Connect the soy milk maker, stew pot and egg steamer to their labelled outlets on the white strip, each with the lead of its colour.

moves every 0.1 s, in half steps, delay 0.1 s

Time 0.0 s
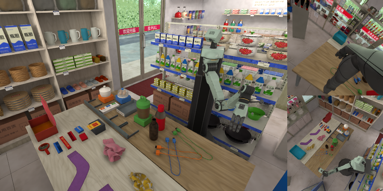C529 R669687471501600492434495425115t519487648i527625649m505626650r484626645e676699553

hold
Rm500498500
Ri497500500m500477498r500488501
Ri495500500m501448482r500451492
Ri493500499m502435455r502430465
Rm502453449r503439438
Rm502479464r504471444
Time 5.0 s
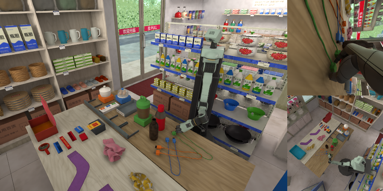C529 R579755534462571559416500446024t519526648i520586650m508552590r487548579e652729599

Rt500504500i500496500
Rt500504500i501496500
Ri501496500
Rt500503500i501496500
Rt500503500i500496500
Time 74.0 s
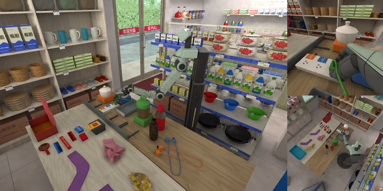C529 R412742642459583463431499572013t521534648i521579649m508554576r486552568e542720648

R500516500
R500516500
R500520500
R500522500
R500526500
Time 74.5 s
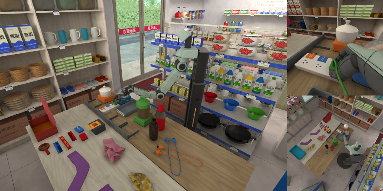C529 R412744642459583462431498572013t521534648i521579649m508554576r486552568e542721648

R500528500
hold
hold
hold
R500510500501500498500t501523493i503479493m500500501r500500501
R500500500500500500500t499509498i500492498m500499506r500498505
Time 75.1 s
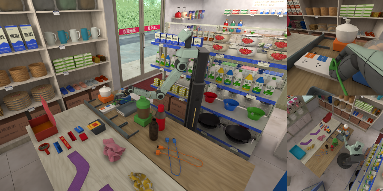C529 R412745642459583462431498572013t521534648i521579649m508554576r486552568e543721648

R500498500t498492500i498507500m500498509r500497508
Rt498487500i498513500m500500508r500499507
Rt499486500i499514500m500500505r500499507
Rt499488500i499508500r500499505
Rt500492500i500502500m499500505
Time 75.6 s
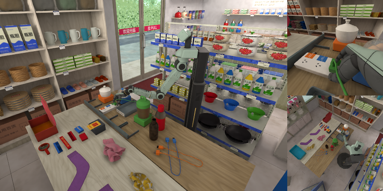C529 R412745642459583462431498572032t519521648i519592650m508552585r487549577e543721648

hold
R502496501i500499500
R504476500504500495500t501500500m500500501
R509452500509500491500t500501500
R518430499512500488500t500502500
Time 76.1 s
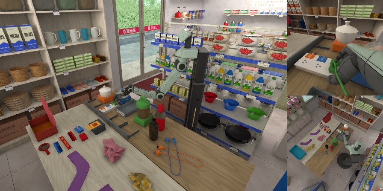C529 R413741642461585464431499572037t519516648i519592650m508552590r487548580e542721648

R526420501516500485500t500503500
R533416500517500483500t500503500
R539418496516500481500t500503500
R544426496516500481500
R541436497514498484500
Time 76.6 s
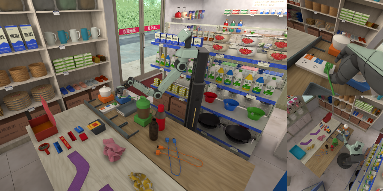C529 R422720642473593477431498572033t519520648i519592650m508552590r487548580e535716644

R525462498510498489500
hold
hold
hold
hold
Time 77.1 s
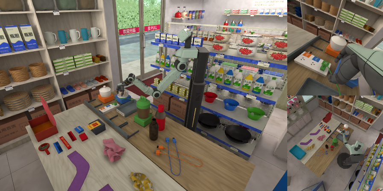C529 R427713642479596482430498572033t519520648i519592650m508552590r487548580e531713642

R516488479506492507500t500501500
R531478457510482516500t501503500i501497500m500500499
R541472444513476519500t501510499i501490499m500500497r500501497
R543470441514474517500t500501500i500499500m500501500r500501500
R541470440514472517500t500498500m500500501r500500501
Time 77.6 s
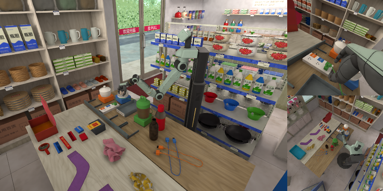C529 R434708633471595486422484560024t520526648i520587649m508552588r487549578e538717639

R541470440514472517500
R541468435514472517500
R538466432513472519500
R536466431514472517500
R534466427514472517500
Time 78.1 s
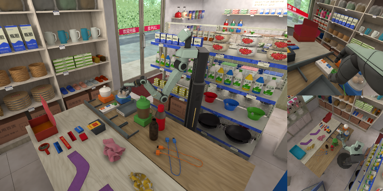C529 R445699615457590490414463534030t520522648i520591650m508552589r487548580e549723635

R529466423512472517500
R527466418513472515500
R523464412516472514500
R519464407516470514500
R517466406517472515500
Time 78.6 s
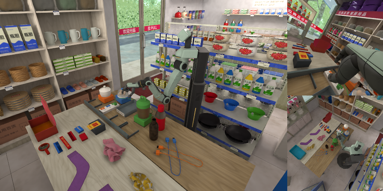C529 R452688592447584490415447504030t520522648i520591650m508552589r487548580e554724628

R518470405517474515500
R521472402516474512500
R526476402516474512500
R533482405518474513500
R541486407516474514500
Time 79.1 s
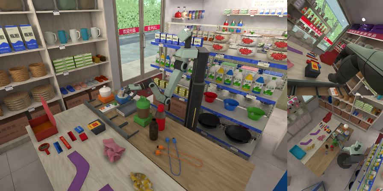C529 R458680565439578491426439473030t520522648i520591650m508552589r487548580e554721618

R550492411516474514500
R559498415516474512500
R563502417515474511500
R564504419515474511500
R568504421517476510500
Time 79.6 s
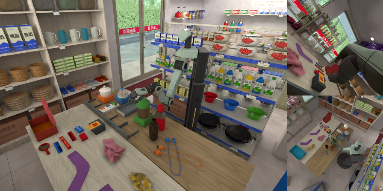C529 R473679540432572487444437447030t520522648i520591650m508552589r487548580e561721611

R568504421518478508500
R568506421519480507500
R568508421519480507500
R566512420521480507500
R563518421522482506500
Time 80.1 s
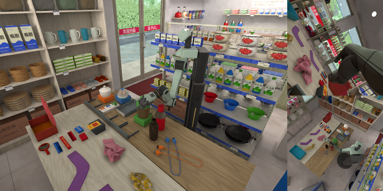C529 R492680517429569486461445426030t520522648i520591650m508552589r487548580e568719603

R561526420523482502500
R559534421524482500500
R555546424526484501500
R551554429526484501500
R547562432524484500500
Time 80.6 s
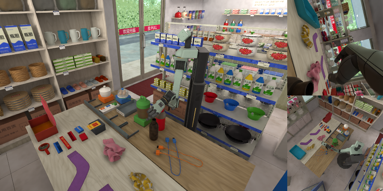C529 R508691496428569492476465409030t520522648i520591650m508552589r487548580e574714592

R544568434522486499500
R541572440523486498500
R541576444523486498500
R540580448521486499500
R538580451520486500500
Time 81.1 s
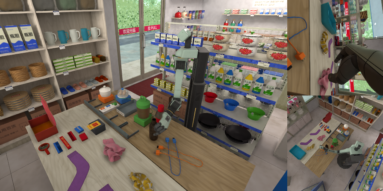C529 R520711478429571500488488401030t520522648i520591650m508552589r487548580e578709585

R534572461516486499500
R527558471512488499500
R514534484507494499500
R504508495
hold
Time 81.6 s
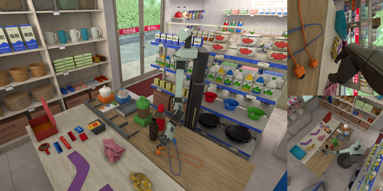C529 R527726470429570503497501400030t520522648i520591650m508552589r487548580e581706580

hold
hold
hold
R499504502
R499518502e499518502
R500534500e500536500
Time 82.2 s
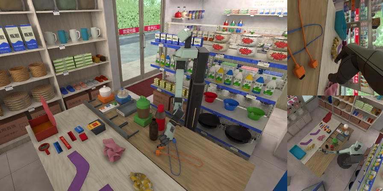C529 R527726470429571502497500400030t520522648i520591650m508552589r487548580e581706580

R500546500e500546500
R500548500e499546502
R500546500e501544503
R500538500e500542500
R500524500e499534497
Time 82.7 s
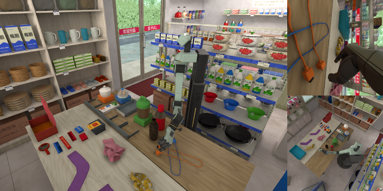C529 R527738470429571502497500400030t520522648i520591650m508552589r487548580e581718581

Re500514500
R500498500
hold
hold
hold
